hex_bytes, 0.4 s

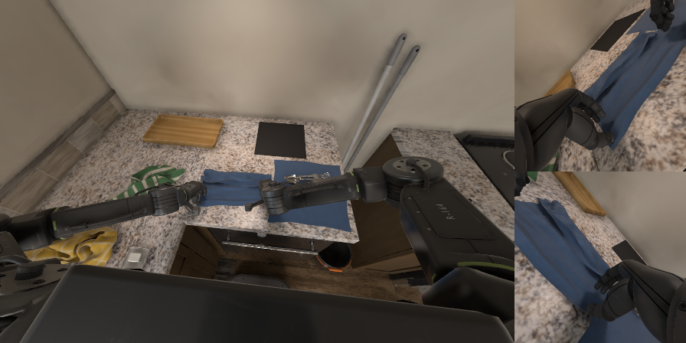R 25 592 307, 0 100 3, -15 -3 99, 25, tips 13 21 105, 18 58 106, 4 58 105, -10 58 103, -24 60 92. L -213 592 298, 0 100 2, -24 2 -97, 25, tips 13 -20 105, 18 -58 106, 3 -58 105, -10 -60 102, -23 -61 92. Base. Head 6 54. Camera 1542, 0 81 58, 100 0 0

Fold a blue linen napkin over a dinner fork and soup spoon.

81D803881800800800AD480080080080080080080080080080080E8008008008007FD80287E800800800A7F8008008008007F28008007F27FF800800800800800800800800800800800
